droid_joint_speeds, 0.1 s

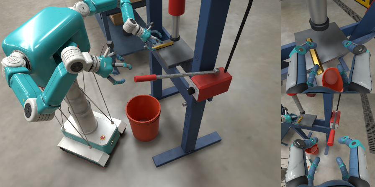R joints 75 45 -17 84 -95 90 -55, 575 -176 1246, 41 64 -65, 35 -77 -54, 70, tips 0 -42 123, 41 0 123, 0 41 123, -41 0 123. L joints 44 77 -52 127 -154 77 44, 503 393 964, 73 27 -62, 66 -49 56, 86, tips 0 53 123, 46 0 123, 0 -46 123, -46 0 123. Torso joints 449. Camera 941 -719 1838, -31 58 -75, 91 40 -7

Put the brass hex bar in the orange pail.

[-0.03, 0.00, 0.00, 0.02, -0.01, -0.01, 0.00, 0.44, 0.000, 0.000, 0.000, 0.000, 0.000, 0.000, 0.000, 0.000, 0.000, 0.000, 0.000, 0.000, 0.02, -0.18, -0.04, -0.04, -0.05, 0.65, 0.46, 0.43, 0.000, -0.033, -0.001, 0.034, 0.000, -0.001, 0.000, -0.035, 0.000, -0.034, 0.000, -0.001, 0.010]
